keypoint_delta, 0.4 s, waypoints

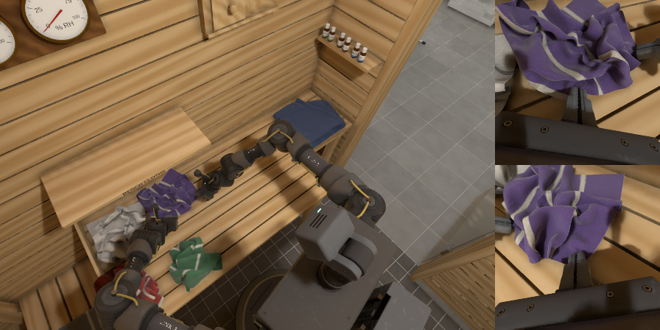R -208 1172 583, -61 79 7, 10 0 99, 2. L -320 1172 462, -2 78 62, 100 0 4, 3. Base. Camera 1189, 2 85 53, 100 -2 0

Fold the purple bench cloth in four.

R520494501500501505499501496 L509494498498501497507501498
